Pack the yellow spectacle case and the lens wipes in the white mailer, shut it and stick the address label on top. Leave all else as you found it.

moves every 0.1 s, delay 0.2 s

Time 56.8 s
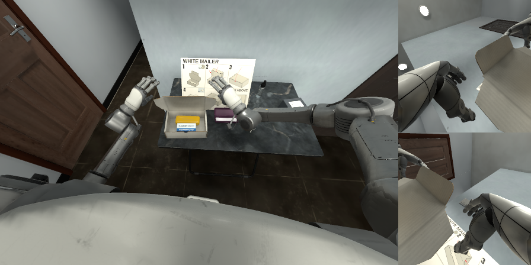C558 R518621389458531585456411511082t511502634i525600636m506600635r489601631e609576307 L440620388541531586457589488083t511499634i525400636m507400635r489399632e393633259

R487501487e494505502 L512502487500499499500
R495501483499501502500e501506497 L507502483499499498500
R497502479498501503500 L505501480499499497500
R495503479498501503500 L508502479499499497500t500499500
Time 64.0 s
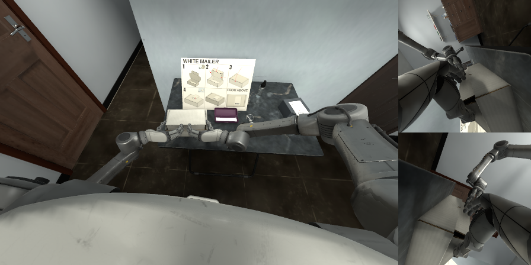C558 R496653355453525585412487455091t509494633i525601636m506601635r489599631e602582309 L462652354547525585412512545085t511499634i524398635m507397635r489397632e382626248

R503492499487498510500t501506502i500504500m500503500r500504500 L498493500487501490500t502490501i500498500m500499500r500499500
R509489500486502508500t501507502 L493489501487498492500t501493501i500497500m500497500r500497500
R511488506486506505500 L491487506486495495500t501495501
R509491516486508502500 L493490516486492498500t500500501
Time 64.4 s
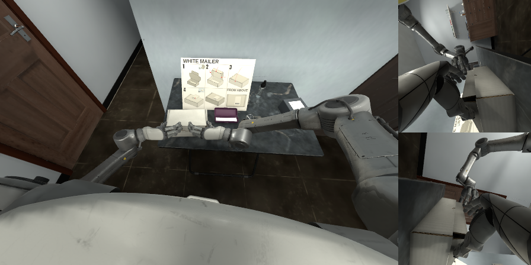C558 R498650354449534579415468459092t510497634i525605636m506604636r489605631e603577311 L461650354551534579415532541080t511492635i524396635m507396635r489396632e379624250

R504501518486509500500t500498500 L497501519487491500500t499509499
R500516510486509498500t500497499 L500517510487490502500t498511498
R499525500487509497500 L501524499486491503500
R500522495488508497500 L501522494487492504500
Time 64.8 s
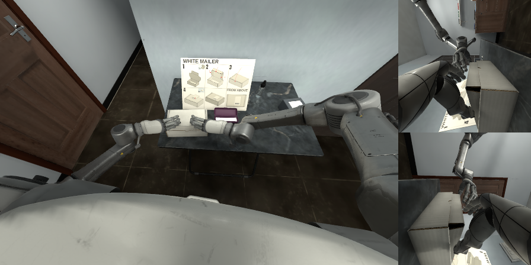C558 R500652361458550576411460477091t510498634i524606636m506605636r489606631e603576311 L458652360542550576411539523087t511498635i524395635m507395635r489394632e376621255

R501516494489507498500t500502500i500498500 L500515495489493502500t500502500
R501509494491507501500t500499500i501499500 L501508495491493499500
R501494494493508504500t500502500i501497500m500498500r500497500 L500494495493493496500t500497500i501504500m500503500r500502500
R503469494494508508500i501498500m500500499e518498489 L499473495495493493500t500493501i501505501m500502500r500503500
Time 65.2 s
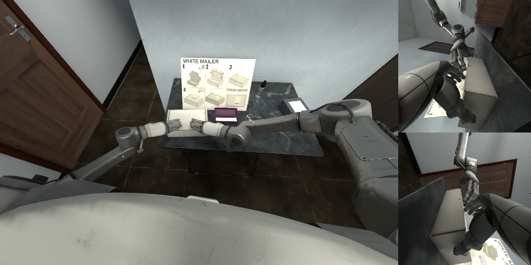C558 R501660359467563571409460494091t510498634i524606635m506605636r489606631e604582308 L458660359533563571409540506092t510503634i524394635m507395635r489394632e373618257

R507451497495509510500t500512501i500494501m500497500r500495500e523488490 L497460499494494492500t500483501i500509501m500505500r500506500
R512446502496511511500t501526500i499486501m500493500r500495500e524486489 L494462506490497491500t501471499i499516501m500509500r500505500
R518448509497513511500t500500499i500498500m500497500r500498500e523486488 L492471515487499490500t499504499i500500499m500502500r500501500
R524451515497514510500t499494499i500500499m500497500r500496500e521484489 L491480520486501490500t498510499i500498499m500502500r500502500
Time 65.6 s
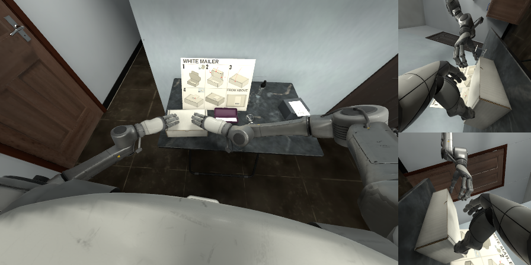C558 R503643358469565569415449510072t512511635i524598636m506601635r489600631e613579303 L456647359534567566414550493065t513485635i524406636m507401635r489400632e366611259

R528454518497514510500t499493499i501500499m500495500r500495500e521482489 L491484521486502491500t499510499i501500499m500504500r500504500
R531457520497513509500t501503500r500495500e520481489 L491484520486502492500t500499499i500505500
R534460522498512509500i500495500m500495500r500495500e519480489 L491484520485501492500t501496500i500506500m500505500r500506500
R535463524498511508500t501505500i500494500m500495500r500495500e517480489 L490485520485501492500t501495500i500505500m500505500
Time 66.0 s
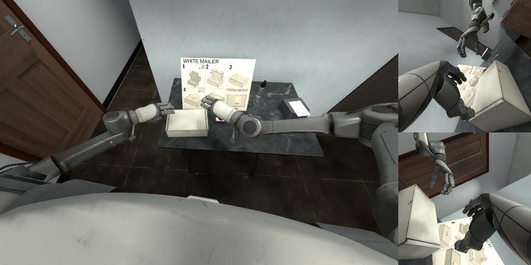C558 R515624366474566571426439530071t512508634i525596635m506595635r489595631e622571298 L453640367545574550421559483069t512492634i525407635m507406635r489404632e362602270

R536464525498510507500i500495500m500495500r500495500e516479489 L491485520485501491500t501495500i500505500m500505500r500506500
R537466526498509506500t501504500i500495500m500495500r500496500e515482488 L491485521485501491500t501496500i500505500m500505500r500505500
R531474521499507504500t500507500i500496500m500498500e511486491 L492488517488501493500t501496500i500504500m500505500r500505500
R517486511500504502500t500499500i500499500e505493496 L496493508t501496500m500505500r500505500
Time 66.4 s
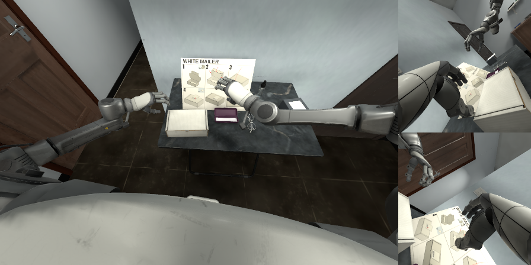C558 R530610377478566572438433542060t512513634i525589635m506589635r489589631e629562293 L449634375556577532429564471058t513487634i525414635m506412635r489410632e361594281

Rt500502500i500498500m500498500e500499500 Lt500496500i500502500m500501500
Rt500499500i500499500m500499500 L500499498t501487498i499508499m500503499
R500499498 L500499498500500500500t500499500i500500501m500501500
Li500498500
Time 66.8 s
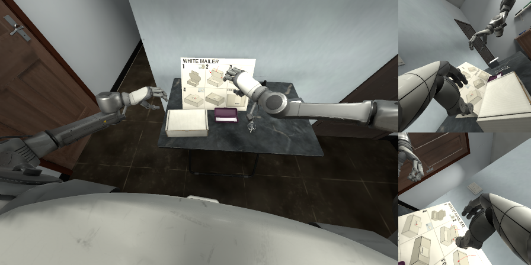C558 R534606380479566572441433544055t513516634i525586635m506587635r489588631e631560292 L448633377558577527431564468046t514480633i525419635m506416635r489415632e362593284

hold
hold
R501499501 L501499499
R502499505500500501500e499509499
R504500509499501501500e500517496
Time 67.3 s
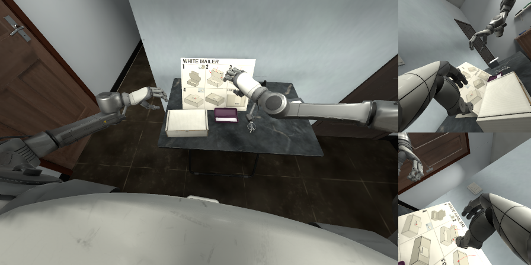C558 R534606380479566572441433544055t513515634i525586635m506587635r489588631e631560292 L448633377558577527431564468049t513482634i525417635m506417635r489415632e362593284

R508502513499502501500e499522495
R513502517499502501500e499527492
R519502520498503502500e499533488
R527503521497504503500e499538484
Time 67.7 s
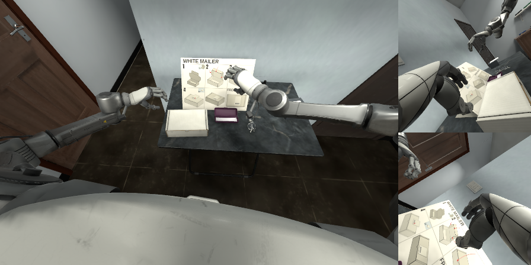C558 R536607385479567572443432546055t513515634i525586635m506587635r489588631e631568290 L448633377558577527431564468049t513482634i525417635m506417635r489415632e362593284

R537506521497504504500e498541481
R548509520498505505500e498544475
R559512517497507505500e496546471
R571517511497508506500e494547467
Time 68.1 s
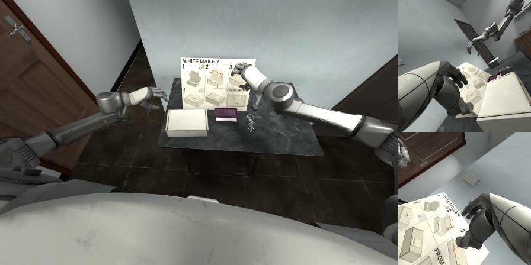C558 R549609394480569569448433552055t513515634i525586635m506587635r489588631e631583281 L448633377558577527431564468049t513482634i525417635m506417635r489415632e362593284

R580521502497509507500e494544463
R589528492497510507500e494541460
R593531482498510507500e493537458
R594533472498510507500e492534459
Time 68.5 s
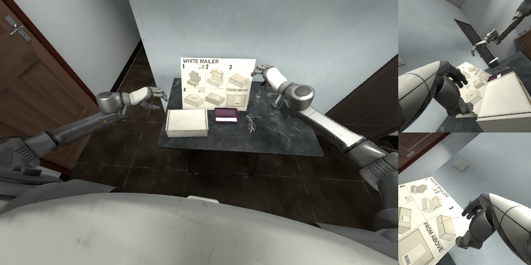C558 R580617398481571568460432561055t513515634i525586635m506587635r489588631e629601265 L448633377558577527431564468049t513482634i525417635m506417635r489415632e361593284

R592533464499511506500e491529459
R585533457499511505500e491524461
R576530454500510504500e492519465
R565527454500509503500e493515469
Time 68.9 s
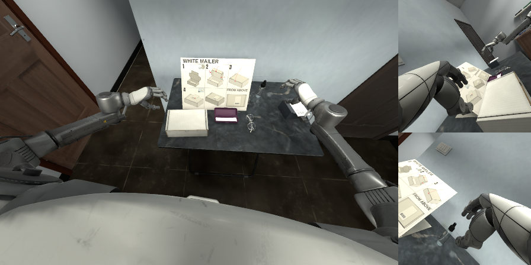C558 R619631385484571568476430568055t513515634i525586635m506587635r489588631e626612247 L448633377558577527431564468049t513482634i525417635m506417635r489415632e361593284

R552521459500508503500e494510475
R539516466500506502500e495507481
R525510477500504501500e497504488
R511504489e499502495
